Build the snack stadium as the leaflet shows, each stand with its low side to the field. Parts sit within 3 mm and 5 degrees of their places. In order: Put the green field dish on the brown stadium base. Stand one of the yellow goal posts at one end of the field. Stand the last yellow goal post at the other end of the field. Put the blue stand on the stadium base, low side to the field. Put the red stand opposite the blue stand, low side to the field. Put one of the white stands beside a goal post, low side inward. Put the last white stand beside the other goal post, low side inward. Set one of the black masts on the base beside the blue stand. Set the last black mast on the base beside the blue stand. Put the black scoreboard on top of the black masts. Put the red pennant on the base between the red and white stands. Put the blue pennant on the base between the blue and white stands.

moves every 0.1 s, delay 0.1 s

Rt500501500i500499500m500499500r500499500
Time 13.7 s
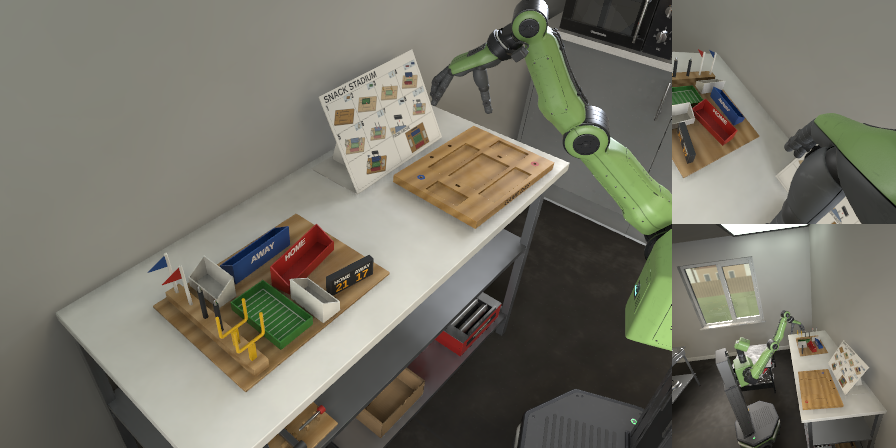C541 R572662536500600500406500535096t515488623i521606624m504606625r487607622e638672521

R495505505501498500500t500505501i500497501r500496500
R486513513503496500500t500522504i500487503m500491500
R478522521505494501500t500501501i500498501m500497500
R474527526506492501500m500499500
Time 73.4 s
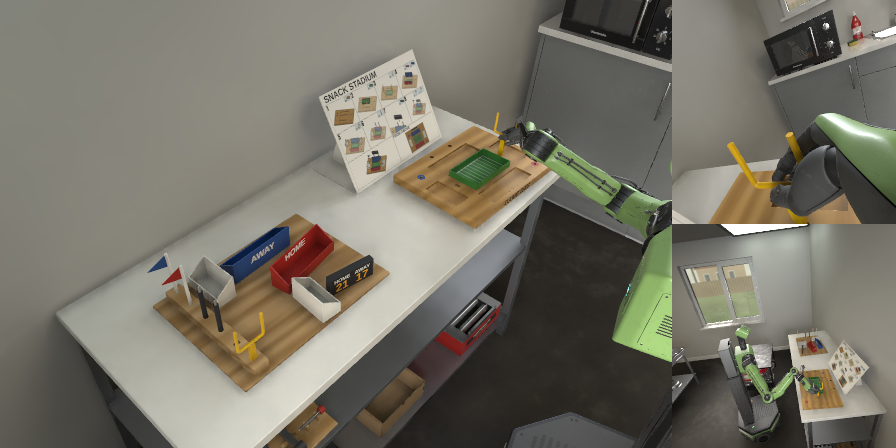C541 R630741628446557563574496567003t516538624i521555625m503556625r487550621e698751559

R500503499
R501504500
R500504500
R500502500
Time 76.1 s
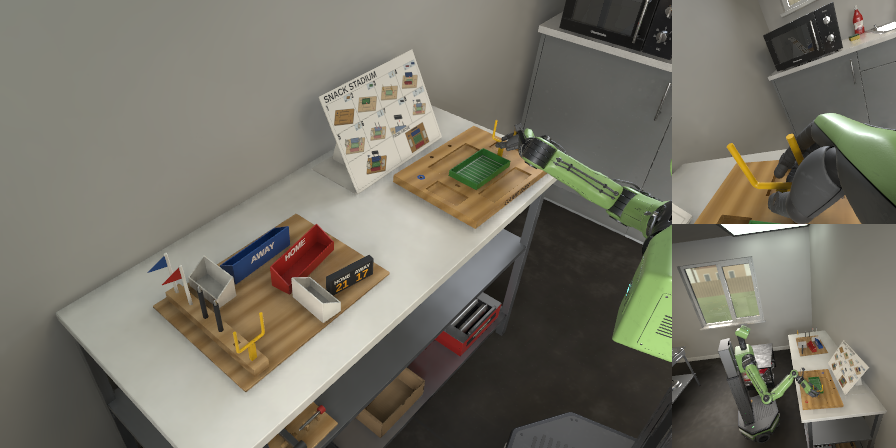C541 R630747628445557562573496568018t515531624i521563625m503564625r487562621e700753557

R500500499m501500500
R504498495501501500500
R507495491502502500500
R511492487503502500500
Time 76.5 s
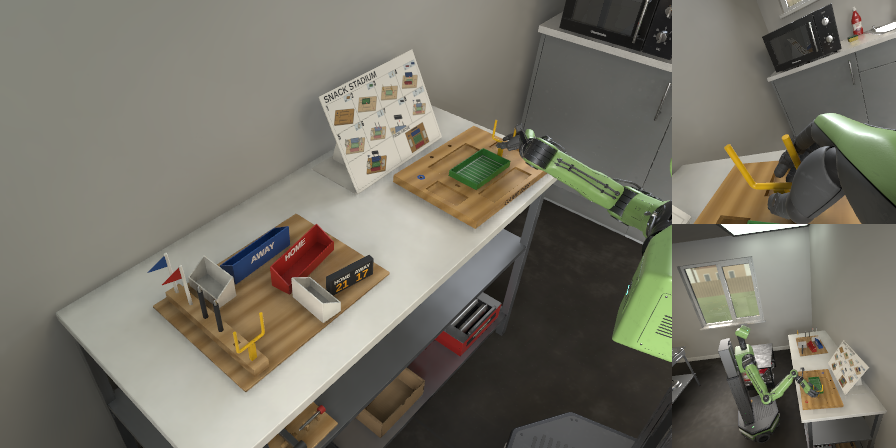C541 R631746626446556563574496567019t515530624i521564625m504564625r487564621e701752557

R512491485504503500500
R513491484503503500500
R513489483503504499500
R513484480502504496500
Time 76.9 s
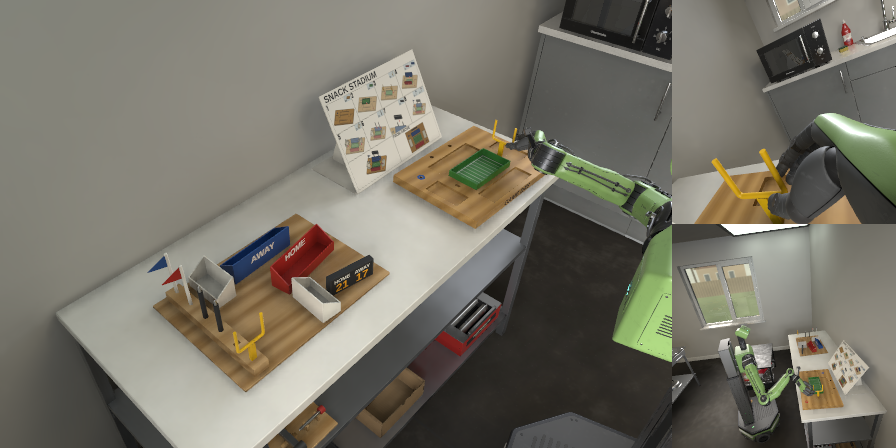C541 R636742620449553568577492564019t515530624i521564625m504564625r487564621e707748558

R511478478502502493500
R507472476505498492500
R503469476509494491500
R500472477509492491500
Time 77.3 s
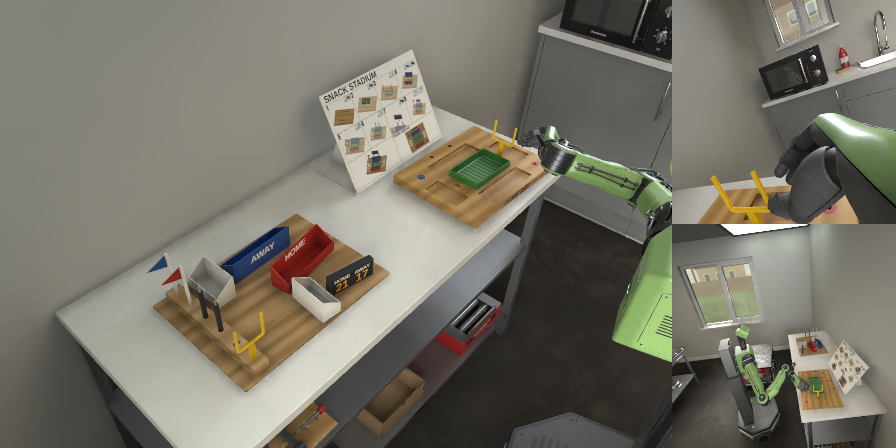C541 R640732611454553571575481563019t515530624i521564625m504564625r487564621e710742560

R499477480508493493500
R499487488504496496500
R499496496
hold
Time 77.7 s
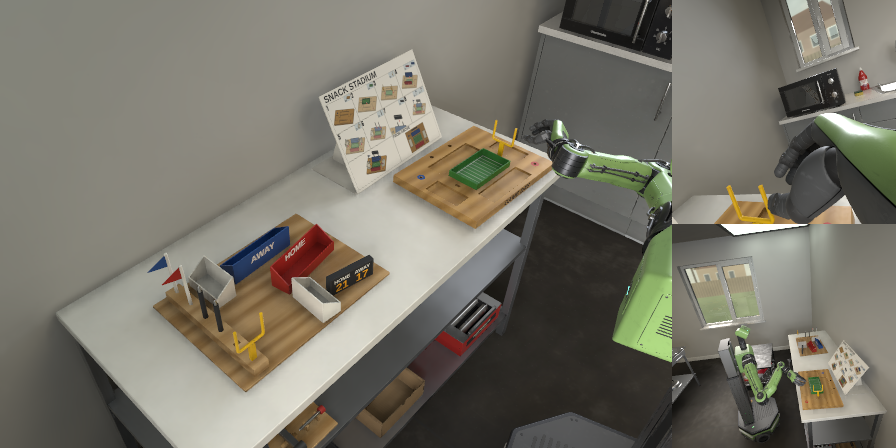C541 R640724604453550572568469566019t515530624i521564625m504564625r487564621e714735562

hold
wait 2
B500500502
B500500508
B500500517
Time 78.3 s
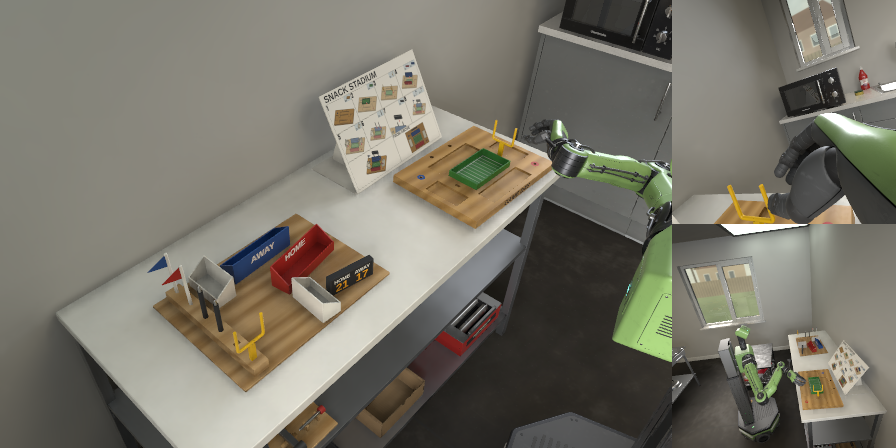C541 R640724604452550572568469567019t515530624i521564625m504564625r487564621e714735562

B500500527
R499500499 B500500536
B500500544
R499500500501499500500 B500500551
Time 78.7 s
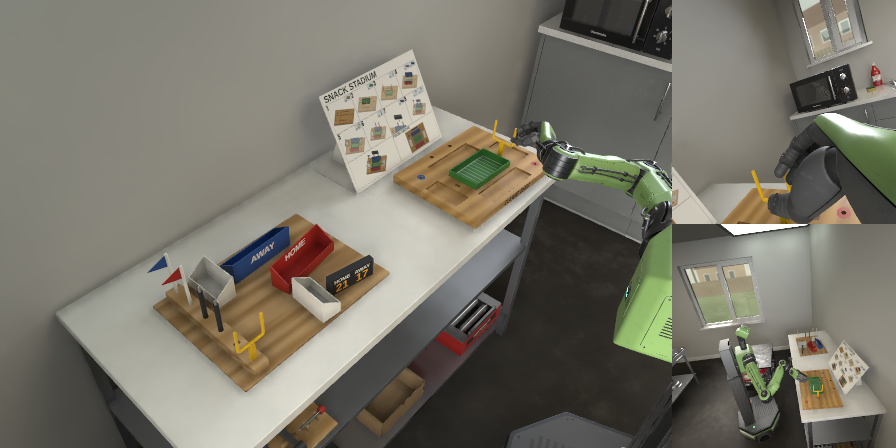C541 R628724601447551568563469571019t515530624i521564625m504564625r487564621e705735564

B500500558
R499499499 B500500564
B500500570
B500500575
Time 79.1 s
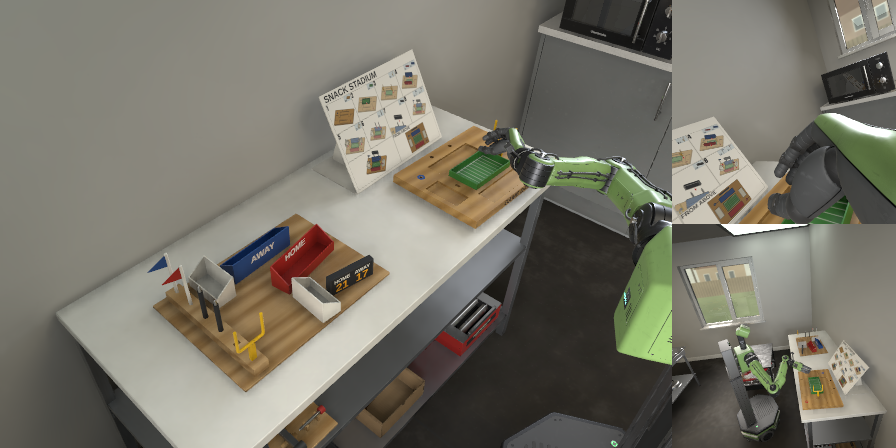C541 R602724590436550558549469581019t515530624i521564625m504564625r487564621e684734566

B500500579
B500500581
B500500583
B500500584
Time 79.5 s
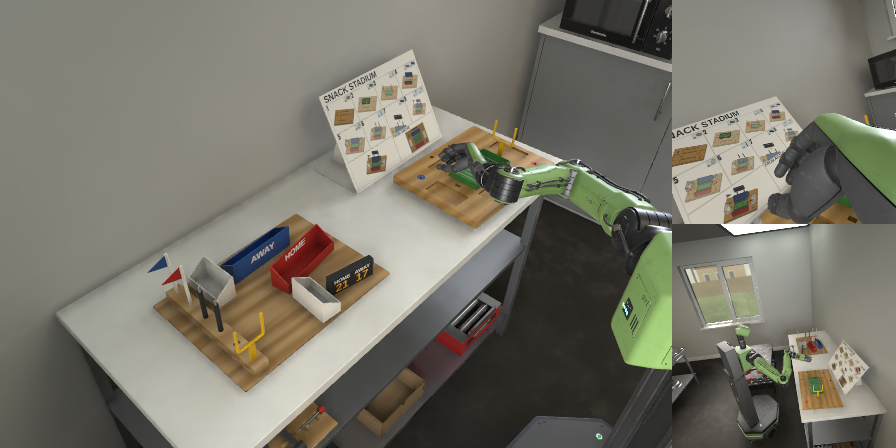C541 R570724567424550542530469590019t515530624i521564625m504564625r487564621e655735563

B500500584
B500500584
B500500581
B500500578
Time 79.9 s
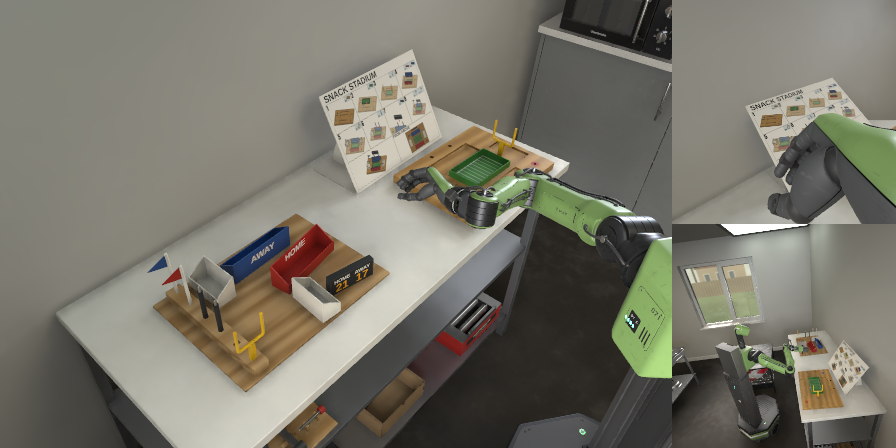C541 R542724536416550522506469595019t515530624i521564625m504564625r487564621e626735553

B500500574
B500500568
B500500562
B500500556
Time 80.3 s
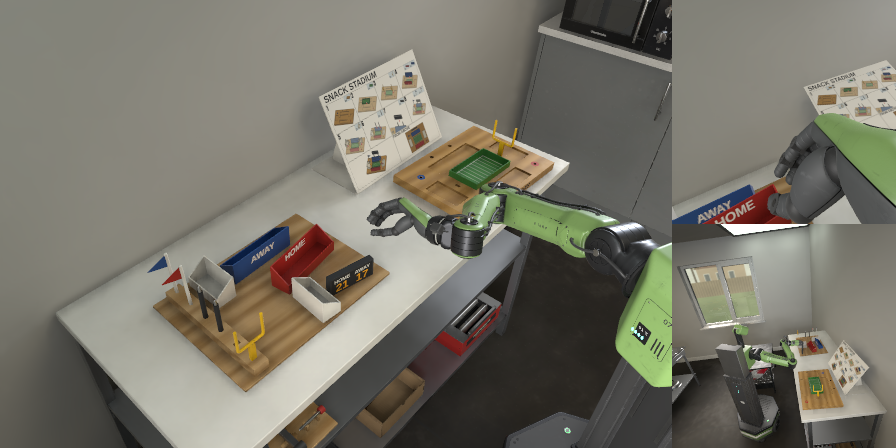C541 R524724503413550503486469594019t515530624i521564625m504564625r487564621e602735538

R500500500 B501500550
B501500542
R500500500 B500500532
B499500523
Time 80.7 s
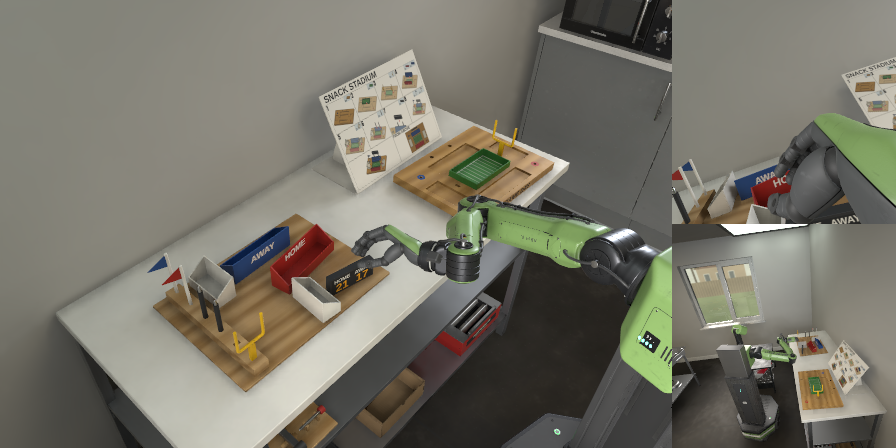C541 R516724478414550490472469591019t515530624i521564625m504564625r487564621e588735524

B500500515
R501500501500501500500
hold
R500500500500500500500
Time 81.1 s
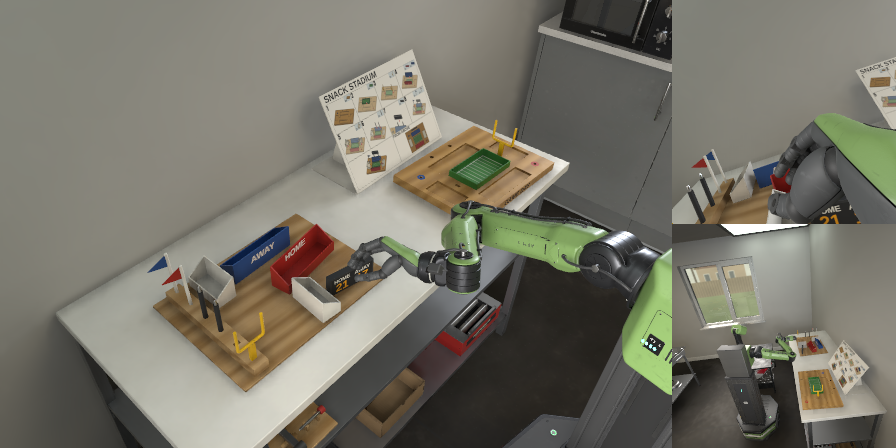C541 R515724470414550487468469589019t515530624i521564625m504564625r487564621e584734520

hold
hold
hold
R486500505500502497500
